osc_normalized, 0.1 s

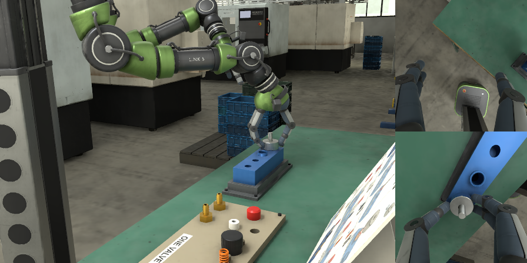R 570 -77 85, 0 0 -100, -100 -8 0, 38, tips 0 -28 145, 12 27 147, -12 27 146. L 507 236 219, 37 7 -93, 8 -100 -4, 126, tips 0 75 145, 12 -74 147, -12 -74 147. Base. Camera 376 -1107 397, 0 97 -26, 100 -1 -3

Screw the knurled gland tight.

[0.000, 0.000, 0.000, 0.001, 0.001, -0.275, 0.69, 0.000, 0.069, -0.031, 0.000, -0.052, -0.019, 0.000, -0.051, -0.018, 0.000, 0.000, 0.000, 0.000, 0.000, 0.000, -1.00, 0.000, 0.000, 0.000, 0.000, 0.000, 0.000, 0.000, 0.000, 0.000, 0.000, 0.000, 0.000]
